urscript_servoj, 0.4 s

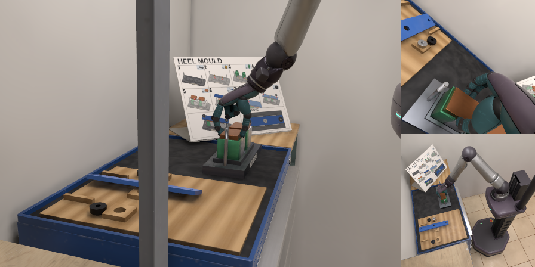R joints 34 48 -2 106 -76 -23 44, 513 -233 103, 1 -2 -100, 100 3 1, 43, tips 15 17 125, 24 74 125, 6 75 125, -10 43 56, -22 42 51. Torso joints 931. Base. Camera 253 762 357, 32 -91 -25, -94 -34 3
servoj([0.5990, 0.8304, -0.0422, 1.8441, -1.3351, -0.4067, 0.7712])
rq_move(141)
set_thumb([0.015, 0.017, 0.125])
set_index([0.024, 0.074, 0.125])
set_middle([0.006, 0.075, 0.125])
set_ring([-0.010, 0.043, 0.056])
set_little([-0.022, 0.042, 0.051])
set_torso([0.931])
set_base([0.000, 0.000, 0.0000])

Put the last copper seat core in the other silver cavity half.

servoj([0.5992, 0.8328, -0.0442, 1.8473, -1.3269, -0.4080, 0.7615])
rq_move(180)
set_thumb([0.015, 0.034, 0.121])
set_index([0.022, 0.065, 0.123])
set_middle([0.006, 0.066, 0.123])
set_base([0.000, 0.000, -0.0001])
